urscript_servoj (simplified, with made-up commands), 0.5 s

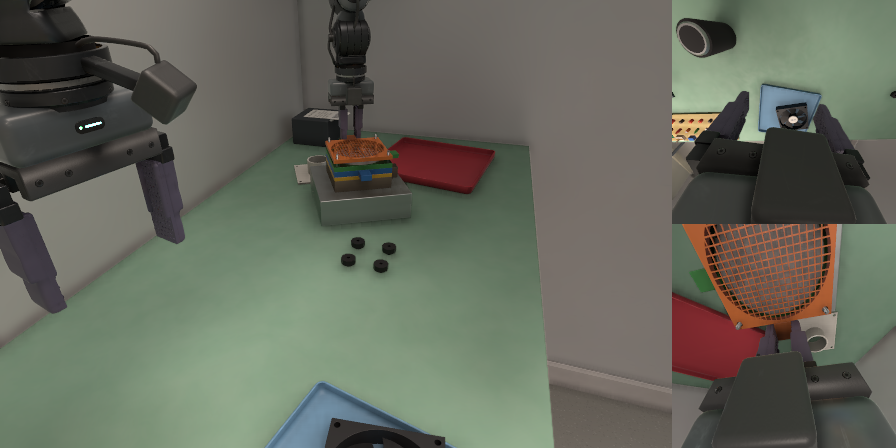R joints 76 50 -108 96 -62 -12 3, 444 -300 140, 0 1 -100, 75 67 1, 21. L joints -58 87 42 139 -80 -14 135, 251 390 269, 0 0 -100, 0 -100 0, 94. Torso joints 744. Base. Camera -49 530 453, 47 -73 -50, -84 -54 -2
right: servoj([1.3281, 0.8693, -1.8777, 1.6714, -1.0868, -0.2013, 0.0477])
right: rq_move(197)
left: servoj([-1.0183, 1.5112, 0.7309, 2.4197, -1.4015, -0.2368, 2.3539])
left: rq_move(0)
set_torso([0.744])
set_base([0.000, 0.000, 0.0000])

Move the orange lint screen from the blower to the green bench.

right: servoj([1.3780, 0.7791, -1.8212, 1.6755, -1.1920, -0.1752, 0.1425])
right: rq_move(255)
set_base([0.000, 0.000, -0.0002])
